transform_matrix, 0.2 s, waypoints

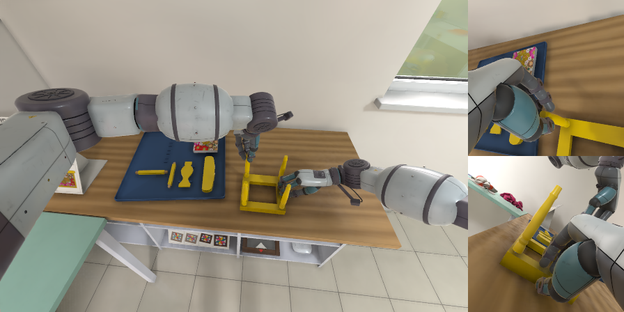R 632 -152 36, 0 57 -82, -2 82 57, 18, tips 21 38 153, 30 77 154, 6 77 155. L 699 10 156, -15 -11 -98, -81 -56 18, 6, tips 21 -45 153, 34 -75 155, 9 -68 154. Base. Head 6 46. Camera 183 9 685, 69 7 -72, 10 -99 0
right matrix: -1.000 -0.016 -0.001 0.632 -0.014 0.824 0.567 -0.152 -0.008 0.567 -0.824 0.036; gripper: 0.018; thumb: 0.021 0.038 0.153; index: 0.030 0.077 0.154; middle: 0.006 0.077 0.155
left matrix: 0.574 -0.806 -0.146 0.699 -0.819 -0.564 -0.105 0.010 0.002 0.180 -0.984 0.156; gripper: 0.006; thumb: 0.021 -0.045 0.153; index: 0.034 -0.075 0.155; middle: 0.009 -0.068 0.154
base: 0.000 0.000 0.000
head: 0.105 0.803

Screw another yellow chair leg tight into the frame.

right matrix: -1.000 -0.008 -0.008 0.631 -0.011 0.831 0.556 -0.154 0.002 0.556 -0.831 0.028; gripper: 0.003; thumb: 0.021 0.039 0.153; middle: 0.006 0.069 0.152
left matrix: 0.824 -0.558 -0.094 0.700 -0.566 -0.813 -0.139 0.007 0.001 0.168 -0.986 0.156; gripper: 0.000; thumb: 0.023 -0.061 0.147; index: 0.033 -0.068 0.152; middle: 0.008 -0.061 0.150
